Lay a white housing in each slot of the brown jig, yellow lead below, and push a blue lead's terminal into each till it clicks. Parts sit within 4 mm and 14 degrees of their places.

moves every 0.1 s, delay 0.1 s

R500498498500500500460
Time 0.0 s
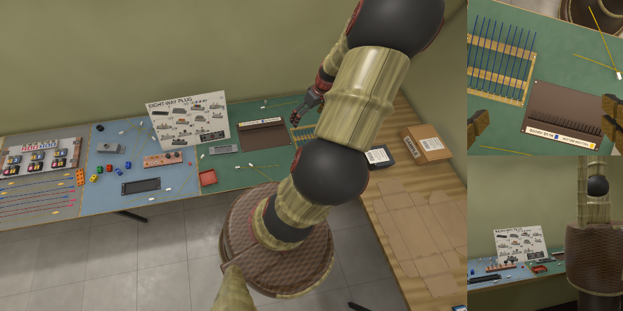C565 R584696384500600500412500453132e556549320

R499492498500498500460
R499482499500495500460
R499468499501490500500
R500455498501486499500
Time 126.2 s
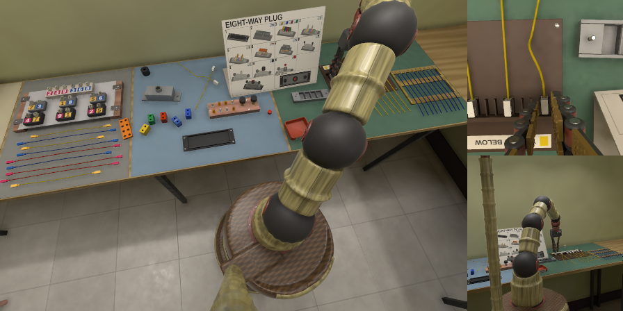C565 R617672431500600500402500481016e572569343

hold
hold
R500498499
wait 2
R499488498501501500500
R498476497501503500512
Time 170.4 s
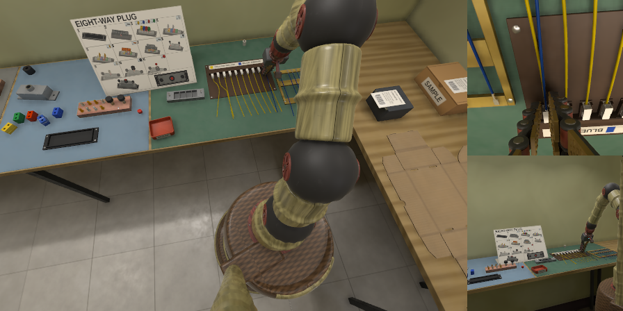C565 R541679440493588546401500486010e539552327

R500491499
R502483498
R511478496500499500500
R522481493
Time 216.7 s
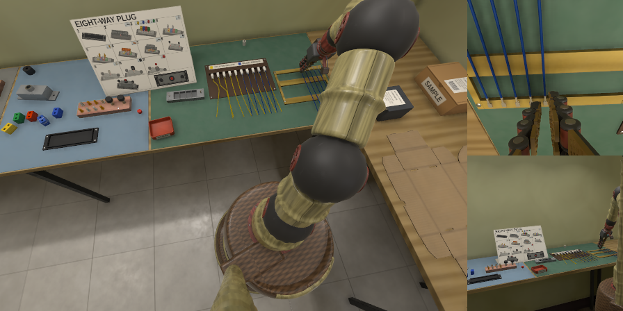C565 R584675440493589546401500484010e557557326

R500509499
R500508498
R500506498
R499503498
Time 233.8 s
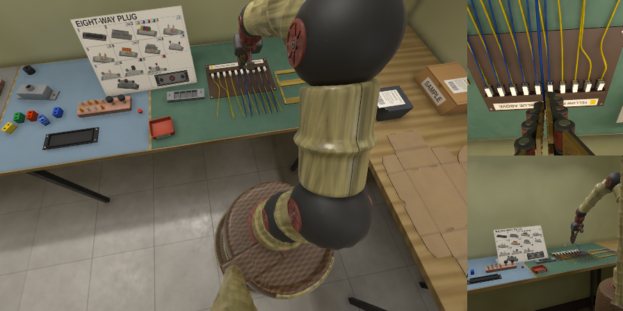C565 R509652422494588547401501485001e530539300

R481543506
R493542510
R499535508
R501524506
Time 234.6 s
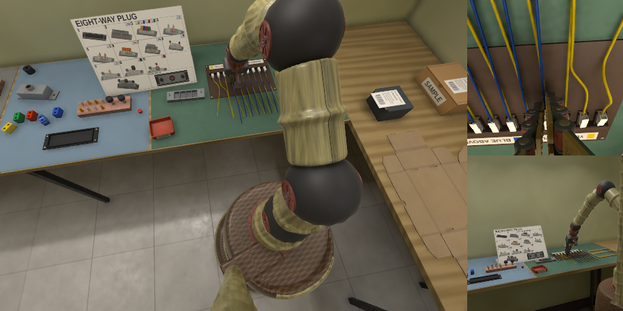C565 R501678427493588546401500485001e524549316

hold
hold
hold
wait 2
R501498500
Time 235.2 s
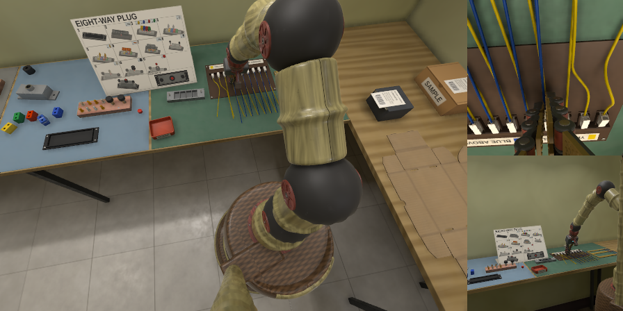C565 R501678427493588546401500485001e524550316

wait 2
R501499499
hold
R499499500
R497499501500501500500
R498500501
R499501501
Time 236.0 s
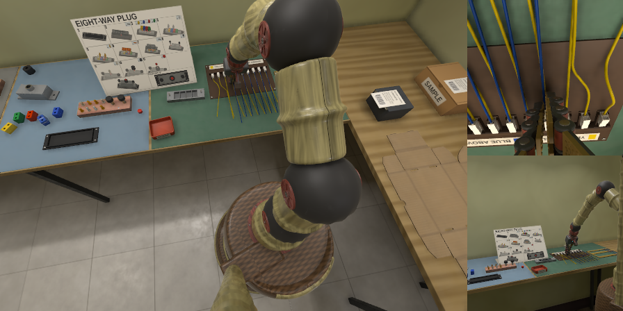C565 R501678427493588546401500485001e523550317

R500500502
R500499503
R500498503
R499498502
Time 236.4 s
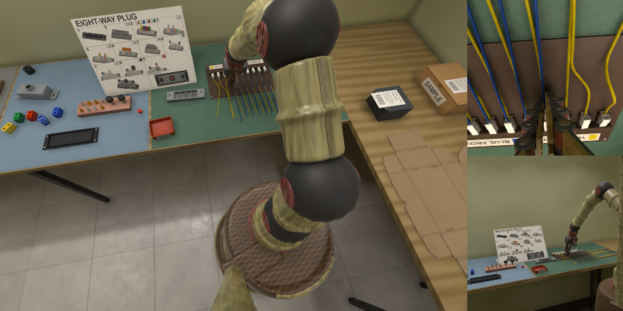C565 R501679429493588546401500486001e523551318

R499498503
R499498503
hold
hold
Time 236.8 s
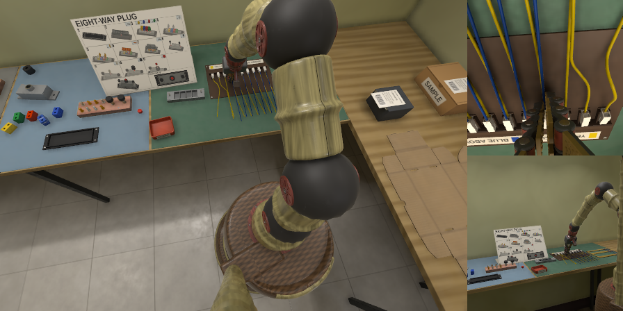C565 R500679430493588546401500486001e523551319

hold
R500498503
R499498506
R499498508
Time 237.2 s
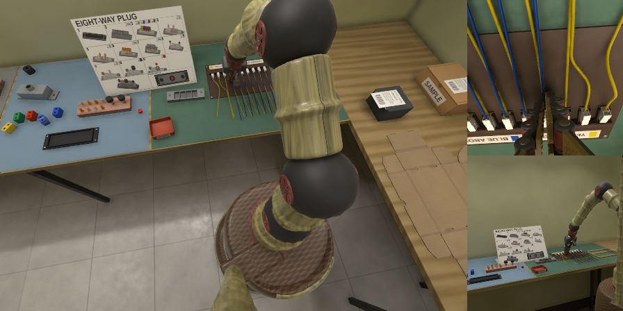C565 R500679431493588546401500486001e523551319

R499498508
R499498508501500500500
R499498507502500500500
R499496507503500500500
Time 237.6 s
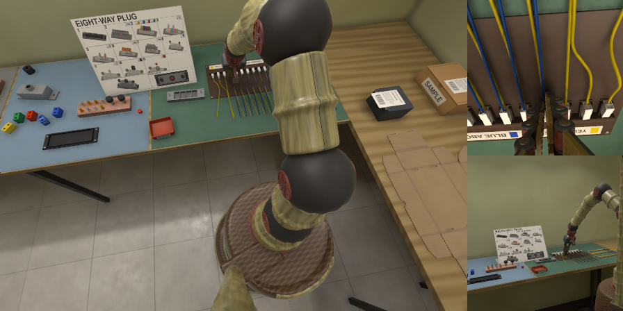C565 R500679434493589546401500486001e522552322

R498495510503500501500
R498495512504500501500
R498495513
hold
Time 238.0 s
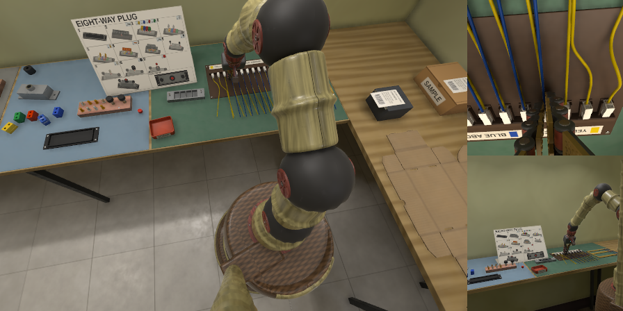C565 R499679436494588546401500486001e522553324

hold
R499496508503500501500
R499497505502500501500
R500498502
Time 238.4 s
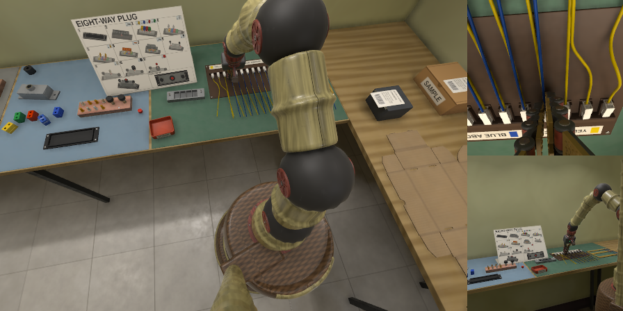C565 R499679436494589546401500486001e522553324

R501498499501499500500
R501499498
R501499497
hold
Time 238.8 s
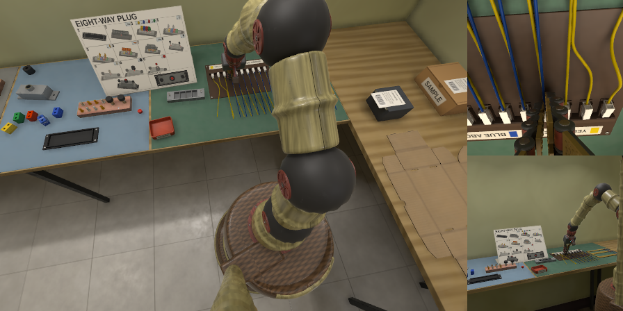C565 R500679434494588546401501485001e522553322

hold
hold
hold
R500499498499501500510
R500499498499500500504
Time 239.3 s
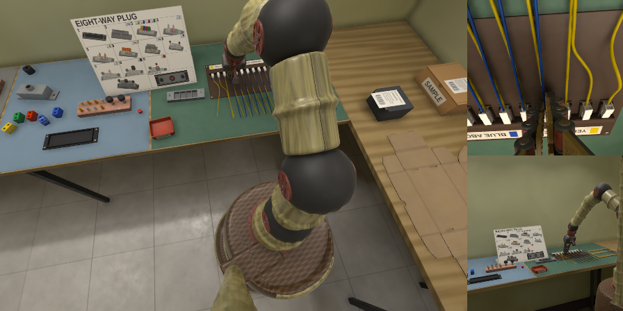C565 R500679434493588547401500485001e522552321

R501499498500500500500
R501499498
hold
hold
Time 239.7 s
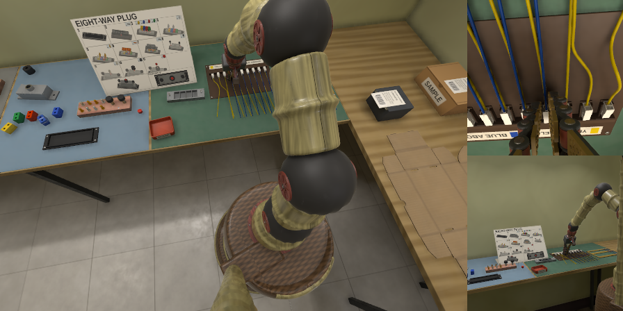C565 R500679434494588547401500486010e522552321

R500494500
R500486500
R507478500
R520476501
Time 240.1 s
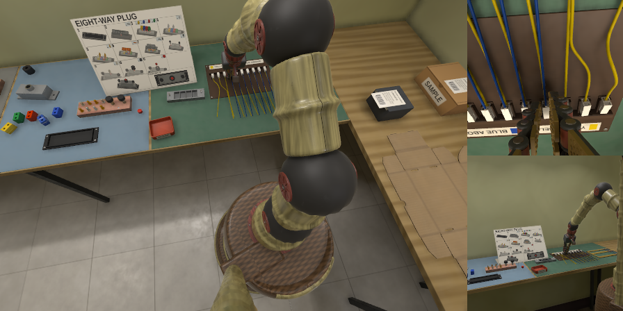C565 R500676434494588546401500486010e523551320

R534482503
R546491505
R552500505
R553502505500499500500
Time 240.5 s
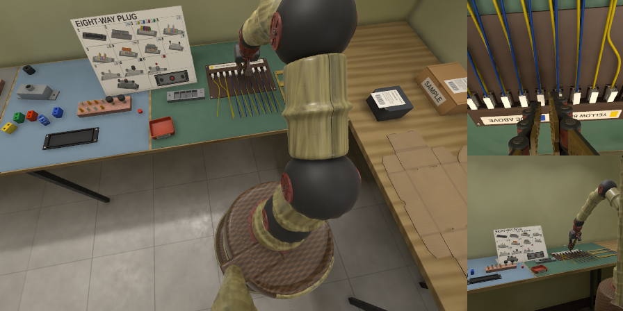C565 R515670435493588546401500485010e528548318

R553501504
R553500504
R553500504
R552501504
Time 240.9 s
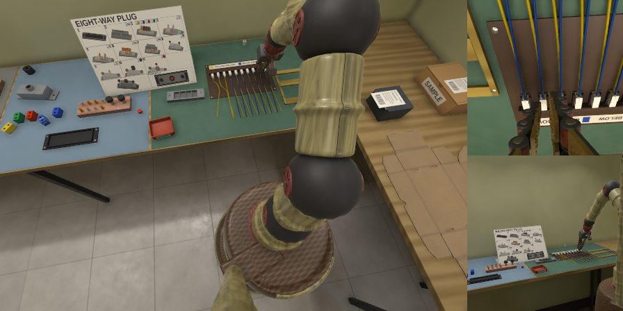C565 R536671437492588546401499484010e536550319

R552501504500500499500
R552500504
R553500504
R552501504
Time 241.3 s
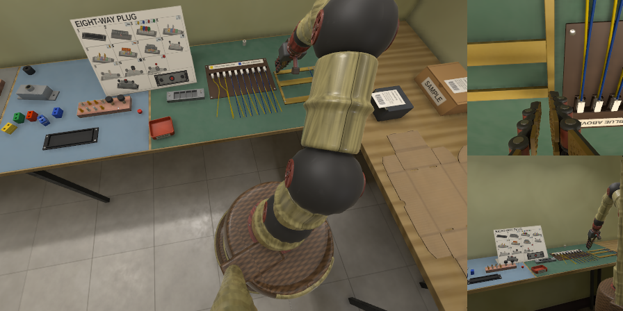C565 R558672439492588546401500484010e544552322

R552501504
R552501504500499499500
R550500504
R546500504
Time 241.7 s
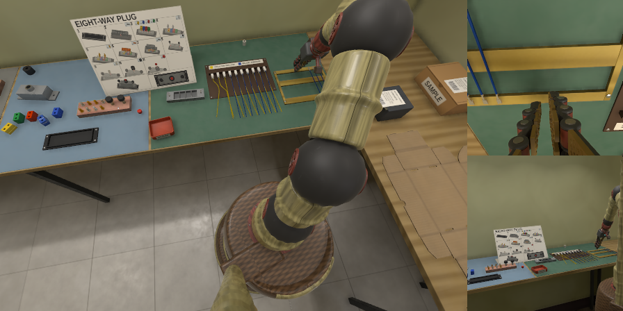C565 R580674441492589546401500483010e554556325

R537499502
R527498501
R515498501
R506498500
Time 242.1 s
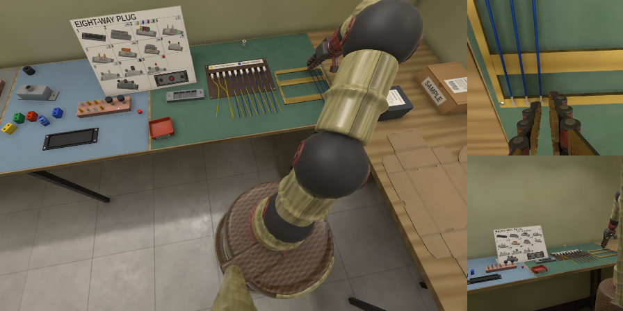C565 R594674442492589546401500483010e561560328

hold
hold
hold
hold
hold
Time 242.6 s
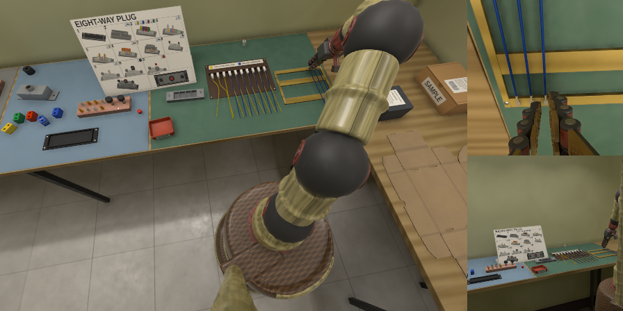C565 R595674442493589546401500483010e562560328

R499498498
hold
R499498498
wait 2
R500502498
R499506497
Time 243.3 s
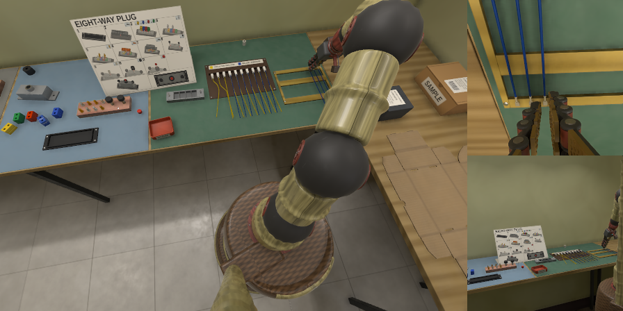C565 R594674442493589546401500483010e561560328

R499509497
R499509499
R500508499
R500507499
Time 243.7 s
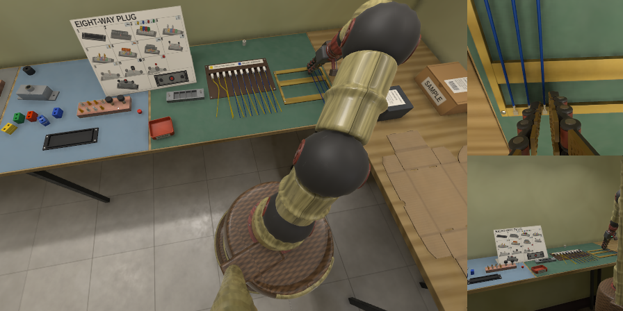C565 R594679441493589546401500483010e562561329

R500503498
hold
hold
R499500499500500500490
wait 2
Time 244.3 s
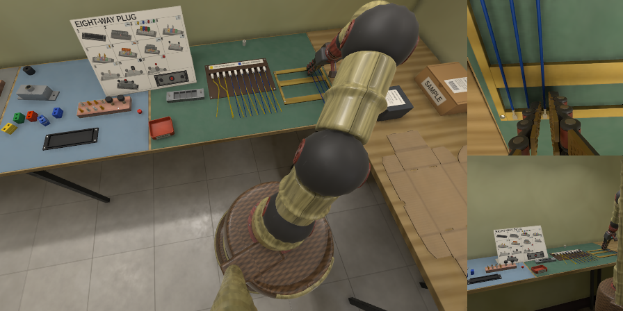C565 R594680442492589546401500483010e562562329

hold
hold
hold
hold
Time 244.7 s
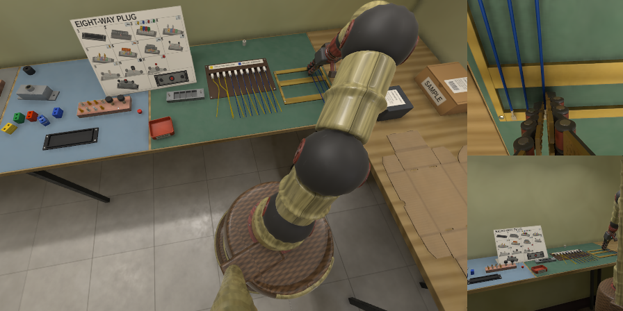C565 R594680442492589546401500483002e562562330

hold
hold
hold
hold
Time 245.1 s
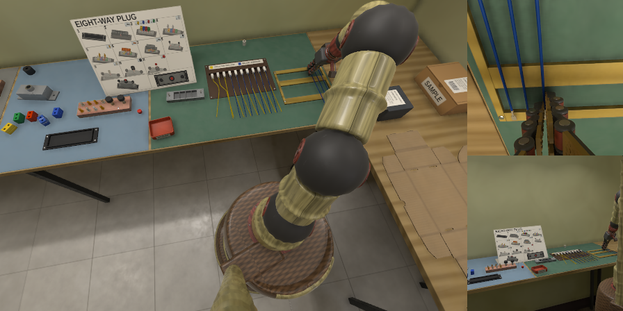C565 R594680442492589546401500483001e562563330

hold
R500489498
R500478498
R500461499
R497453498
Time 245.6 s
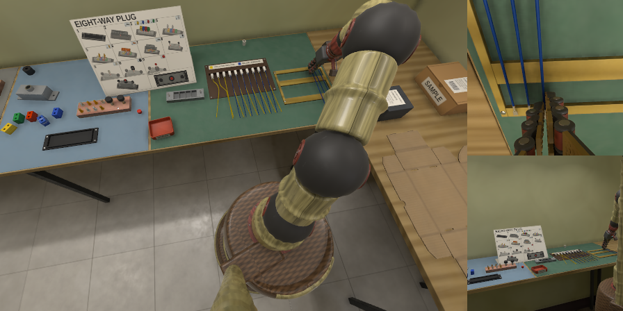C565 R594677441493588546401500483001e561561328

R490446497
R481449494
R469457492
R458469489
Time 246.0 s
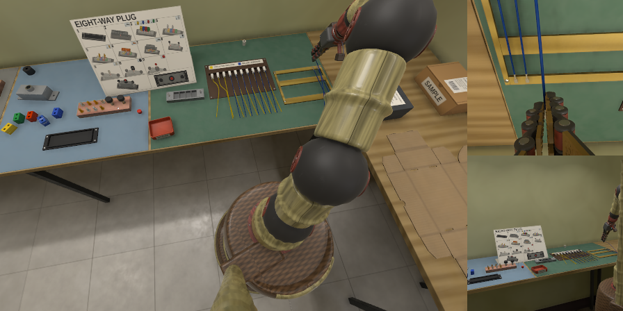C565 R590657440493588546401501483001e557552321

R450482487
R447491486500500501500
R446498485
R446499486
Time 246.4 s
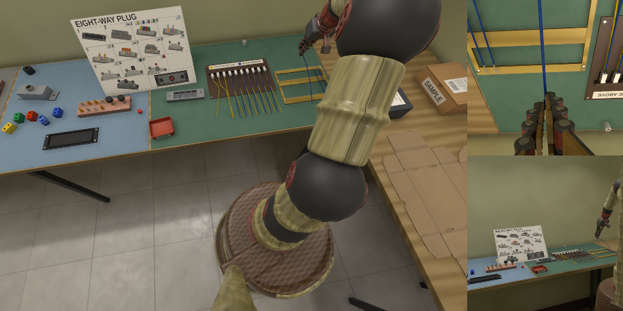C565 R571649436493588546401501484001e548545313

R445499486
R445499485
R446499485
R446499485
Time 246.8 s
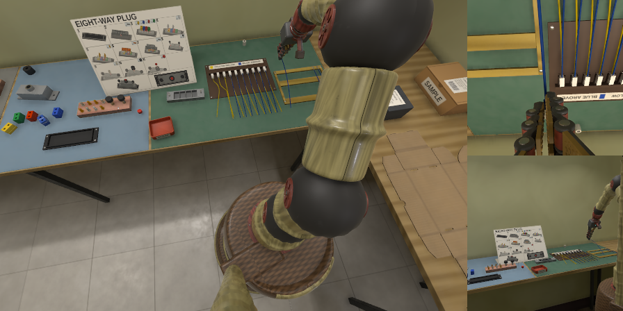C565 R549649431493588546401501484001e540542306

R446499486
R446499485500501500500
R446499485
R445500486500500501500
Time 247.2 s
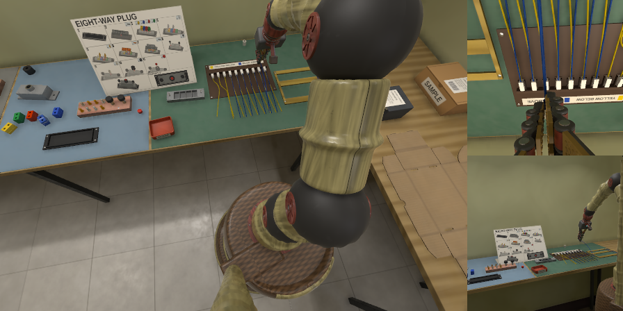C565 R527649426494588546401501485001e534540301

R446504487
R448511489
R456523495
R466535501
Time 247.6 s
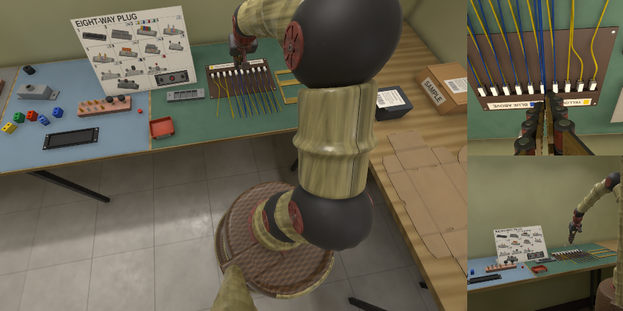C565 R504651421494588546401501485001e528540300

R481543506
R493542510500500501500
R500534509
R502525506
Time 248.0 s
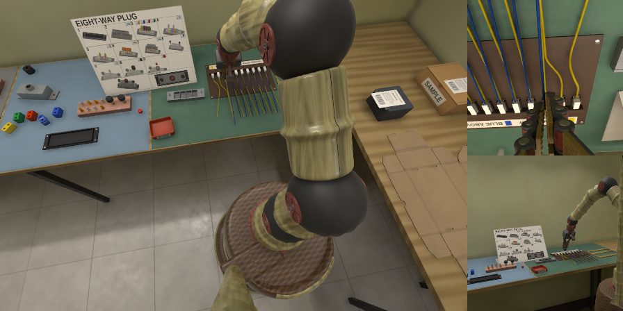C565 R495668423493589546401500485001e523546310

R501517504
R501513503
R501507502
hold
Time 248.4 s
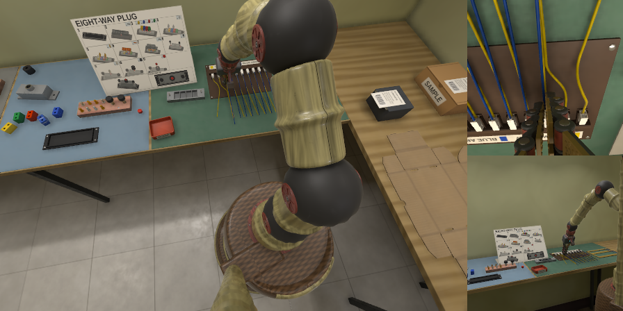C565 R494677426493588546401500485001e521550315

R501499499
hold
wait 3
R501498500
hold
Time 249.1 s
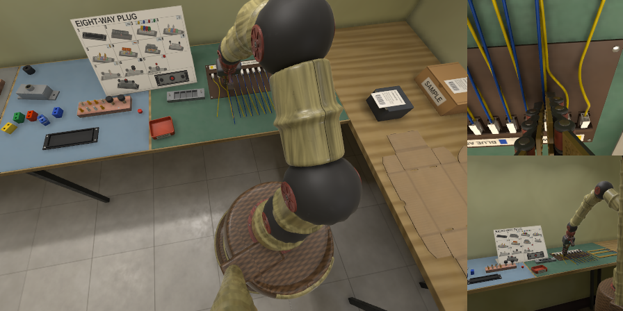C565 R495678426493588546401500485001e521550316

hold
R501499499
hold
R500499499
R499499500
R498500501500501500500
R498500502
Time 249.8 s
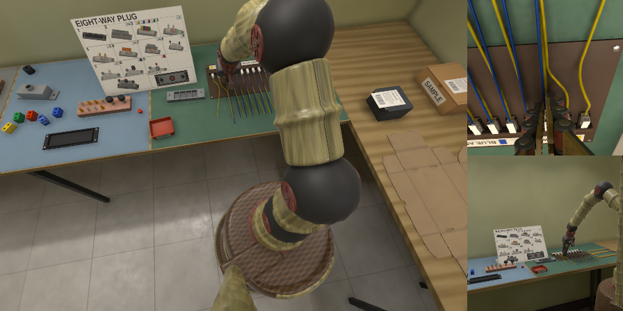C565 R494678426493589546401500485001e521550316

R499500502
R499500503
R500500504
R500500505
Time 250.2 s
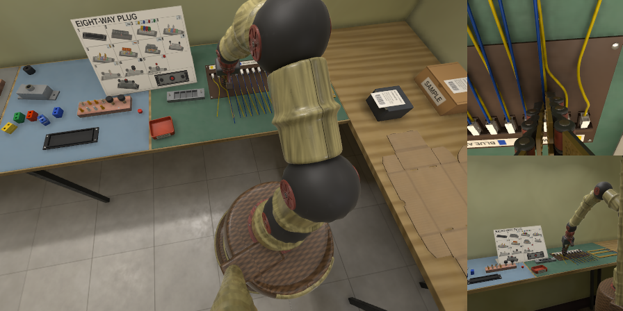C565 R494678427494589545401500486001e520551318

R499500505
R499500506
hold
hold
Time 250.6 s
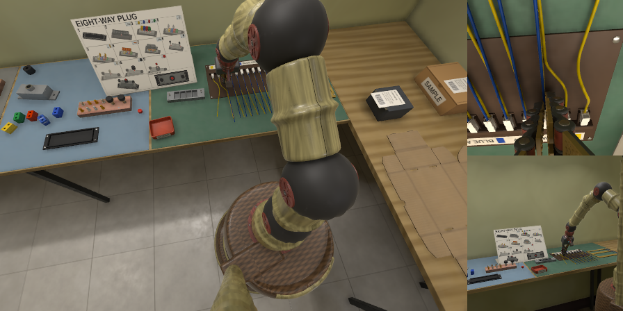C565 R493679429494589545401500486001e520551319

R501497500
hold
hold
hold
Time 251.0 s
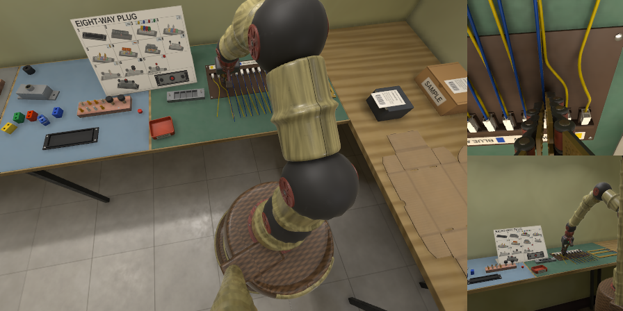C565 R493679429493589546401500486001e520552319

R500498503
R499498506
R499498509
R499498509
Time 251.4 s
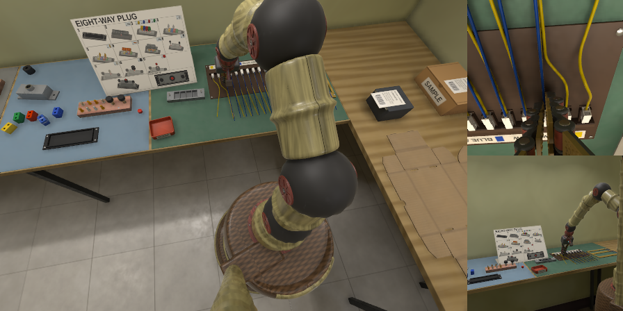C565 R493679431493589546401500486001e520552320

R499497508501500500500
R499497507502500500500
R499496507503500501500
R498495510504500501500
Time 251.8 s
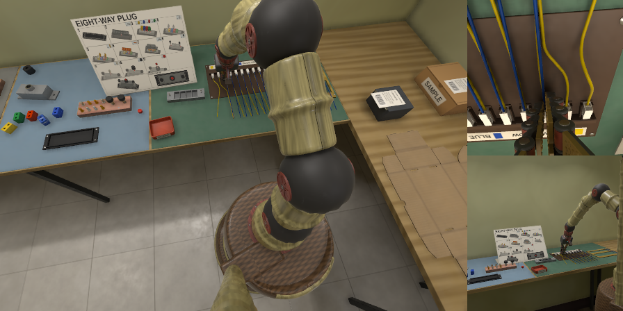C565 R493679434494589546401500486001e519553322

R498495512
R498495513504499501500
R498495512
R498495512505500501500
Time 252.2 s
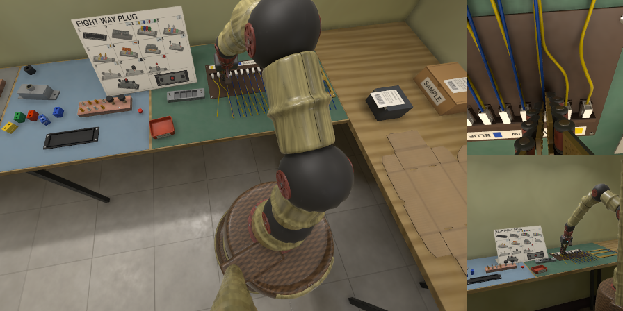C565 R492679435493588546401500485001e519554324

hold
hold
R499496508503500501500
R500497505502500501500
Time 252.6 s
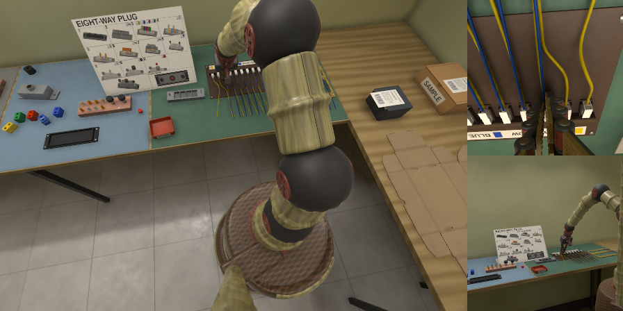C565 R492679435494588546401501486001e519554324

R500498502501499501500
R501498499
R501499498501500500500
R501499497
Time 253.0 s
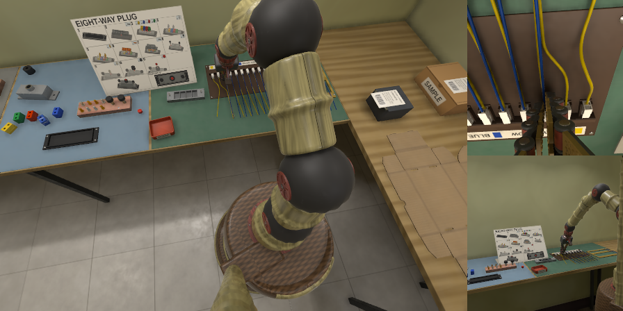C565 R493679433493588546401500485001e519553322

R501499497500500500500
hold
hold
R501499498499500500510
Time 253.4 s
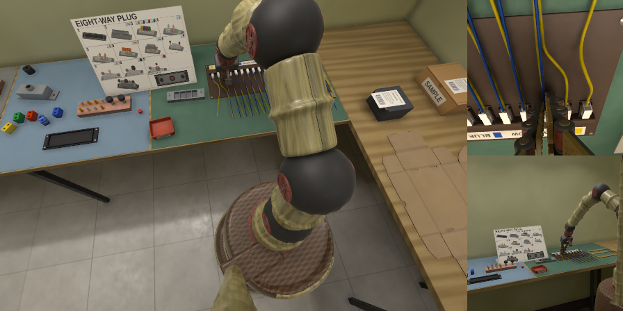C565 R493679433493588547401500485001e520553321

R501499498499500500504
hold
hold
hold
hold
